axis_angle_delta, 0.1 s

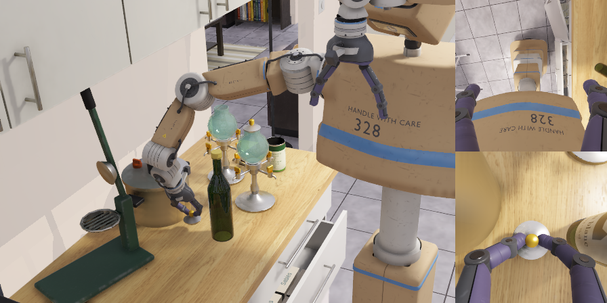R 115 -623 70, -45 -5 -89, -15 99 2, 12, tips 0 -13 146, 0 15 146. L 281 -43 606, 0 0 -100, 0 -100 0, 126, tips 0 75 146, 0 -74 147. Base. Camera 1305 389 1082, -72 -52 -46, -56 83 -6

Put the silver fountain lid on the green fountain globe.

right position: 4.5 -0.3 3.3; rotation: 0.14 -0.28 0.95 13.2; gripper: 0.0; thumb: 0.0 1.0 -0.4; index: 0.0 -1.5 -0.6
left position: 0.0 0.0 0.0; rotation: -0.34 -0.94 0.04 0.1
base: 0.0 0.0 0.0
